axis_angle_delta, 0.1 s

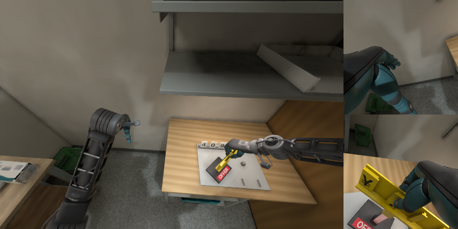R 414 -404 255, -1 4 -100, 86 51 2, 5, tips 15 34 125, 19 55 126, 5 54 125, -12 52 121. L 619 89 391, 0 0 -100, -100 0 0, 96, tips 15 12 123, 21 -106 124, 4 -106 125, -13 -107 122. Base. Camera 237 -22 859, 67 -19 -72, -28 -96 0

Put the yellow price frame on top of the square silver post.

right position: 0.0 0.0 -0.6; rotation: -0.38 -0.02 -0.93 0.1; gripper: 0.0; thumb: 0.0 2.2 -0.8; index: 0.1 -1.5 -0.6; middle: 0.0 -0.2 -0.1; ring: 0.1 -0.3 -0.1
left position: 0.0 0.0 0.0
base: 0.0 0.0 0.0
